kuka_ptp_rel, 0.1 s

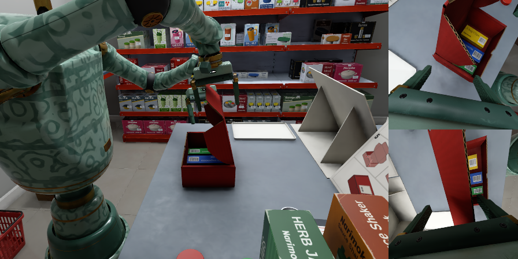R joints 120 1 -115 80 -94 83 -40, 512 26 1064, 16 -1 -99, -99 5 -16, 108. L joints 46 39 -38 108 103 -102 6, 484 146 967, 16 -50 -85, -96 -29 -1, 100. Torso joints 348. Base. Camera 428 -683 1301, 1 91 -41, 100 -2 -3

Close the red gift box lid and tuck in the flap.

L: PTP_REL {A1 1.39, A2 -1.08, A3 -0.67, A4 -2.95, A5 2.45, A6 -1.65, A7 -4.18}
